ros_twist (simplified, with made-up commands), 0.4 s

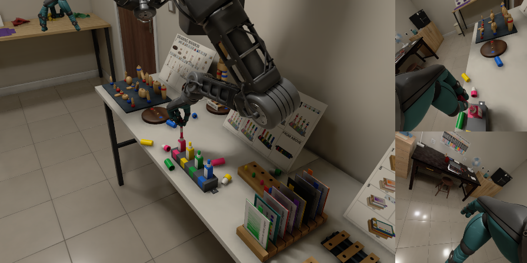R 511 -141 1302, 0 0 -100, 100 0 0, 96, tips 15 -12 123, 23 106 124, 6 106 125, -10 40 66. L 87 -27 972, -9 -5 -99, -89 45 6, 0, tips 16 -37 124, 24 -52 126, 5 -42 123, -10 -43 56. Base. Camera 53 982 1585, -2 -84 -54, -100 2 1

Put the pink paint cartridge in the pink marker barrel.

right_twist: {linear: {x: 0.000, y: 0.000, z: 0.000}, angular: {x: 0.00, y: 0.00, z: 0.00}}
right_gripper: {position: 0.096}
right_thumb: {thumb_x: 0.000, thumb_y: 0.000, thumb_z: 0.000}
right_index: {index_x: 0.000, index_y: 0.000, index_z: 0.000}
right_middle: {middle_x: 0.000, middle_y: 0.000, middle_z: 0.000}
right_ring: {ring_x: 0.000, ring_y: 0.000, ring_z: 0.000}
left_twist: {linear: {x: 0.000, y: 0.001, z: -0.015}, angular: {x: 0.00, y: 0.00, z: 0.00}}
left_gripper: {position: 0.000}
left_thumb: {thumb_x: 0.000, thumb_y: 0.000, thumb_z: 0.000}
left_index: {index_x: 0.000, index_y: 0.000, index_z: 0.000}
left_middle: {middle_x: 0.000, middle_y: 0.000, middle_z: 0.000}
left_ring: {ring_x: 0.000, ring_y: 0.000, ring_z: 0.000}
cmd_vel: {linear: {x: 0.000, y: 0.000}, angular: {z: 0.000}}
